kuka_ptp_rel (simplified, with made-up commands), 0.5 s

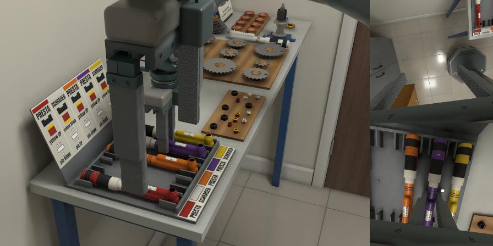R joints 97 12 -110 94 -84 71 -100, 584 13 884, 0 0 -100, 0 -100 0, 22. L joints 15 122 9 111 128 -99 23, 360 500 1252, 0 0 -100, 0 -100 0, 128. Torso joints 693. Base. Camera 179 886 1542, 32 -79 -53, -92 -38 1

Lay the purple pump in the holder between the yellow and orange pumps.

R: PTP_REL {A1 -0.13, A2 0.06, A3 -0.06, A4 -0.05, A5 -0.07, A6 -0.03, A7 -0.21}
R: GRIP(32.3)
